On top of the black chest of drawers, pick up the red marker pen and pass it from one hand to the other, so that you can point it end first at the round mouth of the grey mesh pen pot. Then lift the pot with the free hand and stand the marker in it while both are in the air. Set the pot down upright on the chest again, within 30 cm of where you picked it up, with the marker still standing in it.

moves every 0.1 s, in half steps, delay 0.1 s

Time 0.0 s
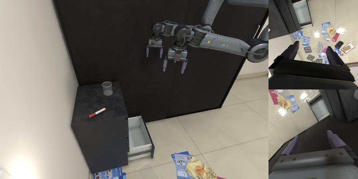C536 R538607507500600500401500514094e627561521 L557597428497600504598504481094e645558408

hold
B501500504
B503499514
B507498527
B510497540
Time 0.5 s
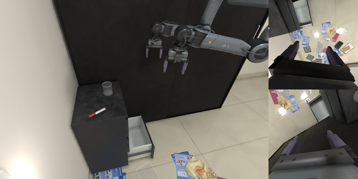C536 R536607503500600500401500511094e626561520 L557597425497600504599504484094e646558407

B513497552
B515496561
B517496567
B518496571
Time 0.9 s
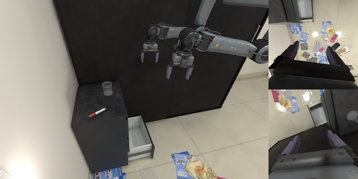C536 R525607481500600500400500494094e612561513 L559597407496600504600504501094e649558405

B518496573
B517496571
B517496567
B515496560
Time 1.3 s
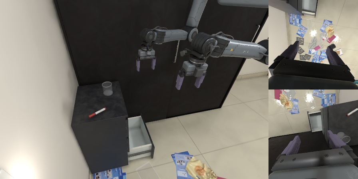C536 R517607449500600500404500472094e595561500 L566597384496600503597504523094e654558402

B513497552
B510498541
B507498528
B503499515
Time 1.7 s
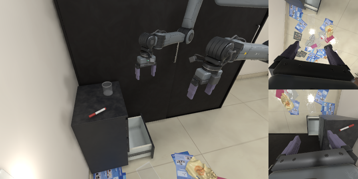C536 R516607426500600500409500458094e584561487 L574597370495600502593504537094e659558401

hold
hold
hold
hold
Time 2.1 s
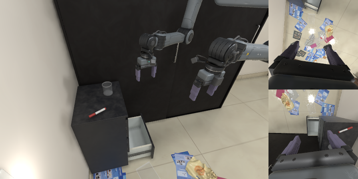C536 R516607424500600500410500457094e582561485 L575597369495600502592504539094e660558401

hold
hold
L496498494496504502500
L483490483490514505500
L466478466480528509500
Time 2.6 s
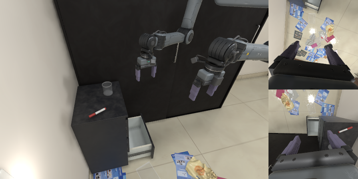C536 R516607424500600500410500457094e582561485 L574597368494600500593505536094e660558401

L449466451469542516500
L435454441459556518500
L419438438449568519500
L405424441441582519500
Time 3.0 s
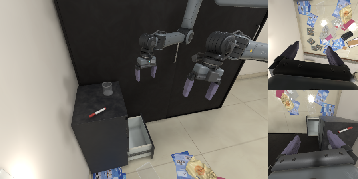C536 R516607424500600500410500457094e582561485 L561588356479595479598521497094e658556392

L399414453435592515500
L398408471429602512500
L403406491422610506500e497450404
L418410508420612500500e499438400
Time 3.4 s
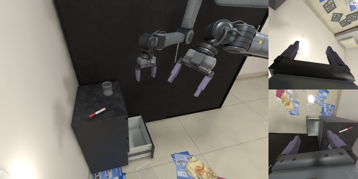C536 R516607424500600499410500457094e582561485 L539569348446575461565507424094e657549375

L441418519422610494500e501430404
L463430526425604490500e504424412
L487442523431596487500e506418418
L511454515435588483500e508414423
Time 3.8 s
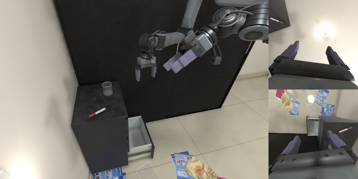C536 R516607424500600499410500457094e582561485 L528552352423559476490453412094e656534354

L532468508441580479500e511412431
L548480500447574475500e513412441
L561488487453566472500e518416451
L571494478460558470500e520420459
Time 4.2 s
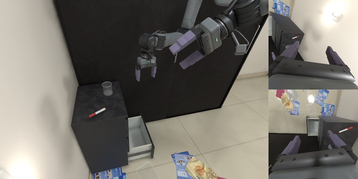C536 R516607424500600499410500457094e582561485 L536546353425566495440430462094e659515339

L575496474466550470500e518426467
L573494472475542473500e523436473
L569494474481534477500e523446479
L559496477485526479500e517456485
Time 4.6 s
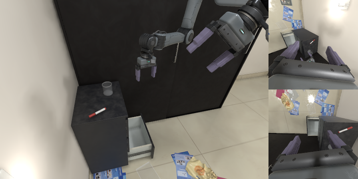C536 R516607424500600499410500457094e582561485 L552544347440580503420440503094e664499331

L545496482489520485500e510468492
L529496486493512490500e510478493
L516498493498506494500e500490498
Le498498500
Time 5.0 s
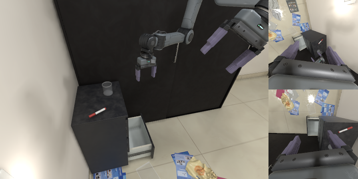C536 R516607424500600499410500457094e582561485 L561544343449586504416449518094e668492329

hold
hold
hold
hold
R498500498500496502500
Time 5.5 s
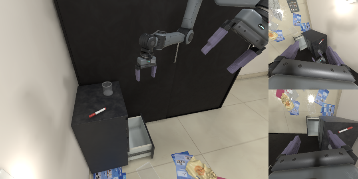C536 R516607424500600500410500457094e582561485 L561543343450586504415450518094e667491329

R492500494500490502500
R488498491500484504500
R481496487500478508500
R477496485501470510500
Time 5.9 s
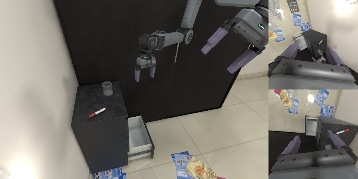C536 R514606423497600500414497449094e581561485 L561543343450586504415450518094e667491329

R473496479501462510500
R467496476501456512500
R461494474503450516500
R461492472505444518500
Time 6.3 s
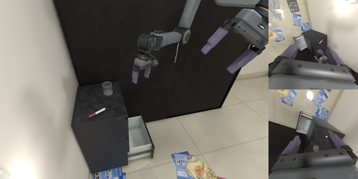C536 R507605418488599498434491425094e577560484 L561543343450586504415450518094e667491329

R456490468505438518500
R454490466507432518500
R450488464511428521500e460488496
R450488464513424523500
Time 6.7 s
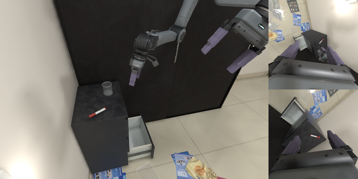C536 R497603411476597495480490402094e568557484 L561543343450586504415450518094e667491329

R450488464517420523500
R446486465519418523500e454478496
R446486467521416525500e456478496
R448488469525414525500e454476498
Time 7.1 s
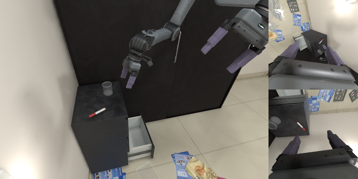C536 R485601403464592489542505409094e558553483 L561543343450586504415450518094e667491329

R447486475529412525500e452474498
R447484477529412527500e452472500
R449488483531414526500e452470504
R449490489535414526500e454468504
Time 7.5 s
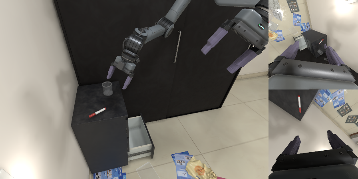C536 R474598397455588481585534459094e547548483 L561543343450586504415450518094e667491329

R450488495535414524500e454466504
R450488501537416524500e456464506
R450490509537418524500e458462506
R453490514537420522500e460462508
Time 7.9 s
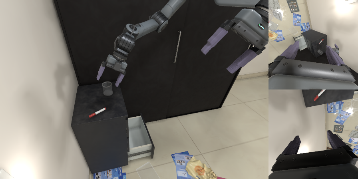C536 R462595396453585476580553529094e537540483 L561543343450586504415450518094e667491329

R453490522537424520500e462462508
R453490528537426518500e464462510
R456490534535430518500e467462512
R458488538533434516500e471462514
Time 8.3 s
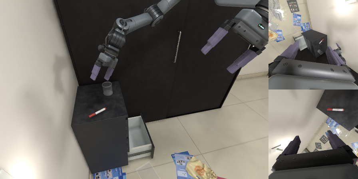C536 R452593402455585473539546580094e528531485 L561544343450586504415450518094e667491329

R462488540531438514500e473462511
R464488542529440513500e475466511
R468488548527444511500
R470488548524450509500
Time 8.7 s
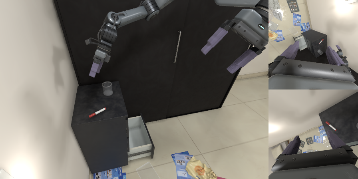C536 R443591411459587472492527596094e522523488 L561544343450586504415450518094e667491329

R472486545522456507500
R476486541518460507500
R480488541516462505500
R484490539514466503500
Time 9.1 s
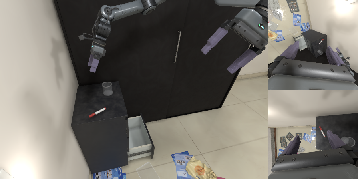C536 R438588421463589473458510590094e518516491 L561543343450586504415450518094e667491329

R486488533512472503500
R489492529510476503500
R491494524508482504500
R493494520506486502500
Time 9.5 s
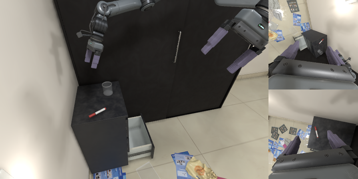C536 R435586428466590473440501580094e515511493 L561543343450586504415450518094e667491329

R495494512504490500500e502500500
R496496506e504504500
R502502502e502500502
R500502502500500500500
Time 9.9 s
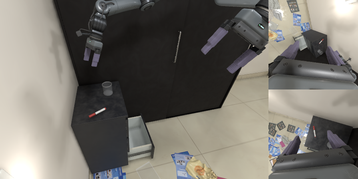C536 R434585431468591474435499576094e515511493 L561543343450586504415450518094e667491329

hold
R500500500
hold
R500504500 L500504500
R500510500e500512502 L500510500e500510500
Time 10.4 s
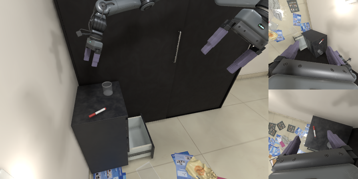C536 R434585431467591474435499576094e515510493 L561544343450586504415450518094e667491329

R500518500e500520502 L500518500e500520500
R500526500e500526502 L500524500e500526500
R500530500e500532502 L500530500e500530500
R500538500e500538502 L500538500e500538500
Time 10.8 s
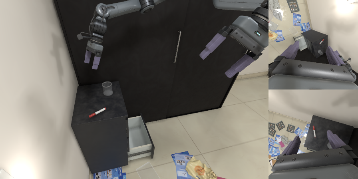C536 R434590431467591474435499576094e515514493 L561548343450586504415450518094e667495329

R500544500e500544500 L500544500e500544500
R500548500e502546500 L500548500e500548500
R500554500e502546498 L500554500e500550502
R500552500e502546498 L500552500e500548500
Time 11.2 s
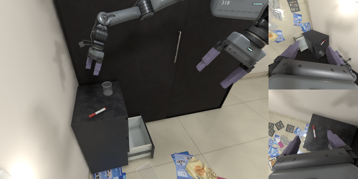C536 R434600431467591474435499576094e515524493 L561559343450586504415450518094e667505329

R500544498e500544500 L500544500e500544500
R500542500e500544502 L500542500e500542500
R500542500e500544502 L500542500e500542500
R500544500e500544500 L500544500e500544500
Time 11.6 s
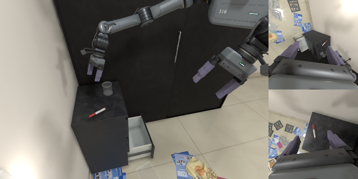C536 R434611431467591474435499576094e515534493 L561569343450586504415450518094e667515329

R500546500e500544500 L500546500e500546500
R500546500e502544500 L500546500e500546500
R500542500e500542500 L500542502e500542500
R500542498e500542500 L500542500e500542500
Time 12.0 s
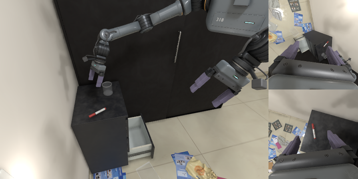C536 R434621431467591474435499576094e515544493 L561579343450586504415450518094e667525329

R500540500e500544502 L500540500e500542500
R500542500e500542502 L502542500e500542500
R500544500e500542500 L500544500e500544500
R500540500e500542500 L500542500e500542500
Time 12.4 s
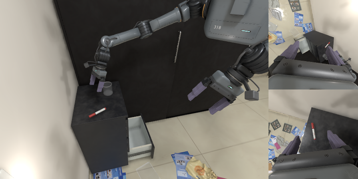C536 R434630431467591474435499576094e515553493 L561589343450586504415450518094e667535329

R500542500e500542500 L500540500e500540500
R500544500e500544500 L500544500e500542500
R500544500e500544500 L500544500e500544500
R500542500e500544500 L500542500e500544500
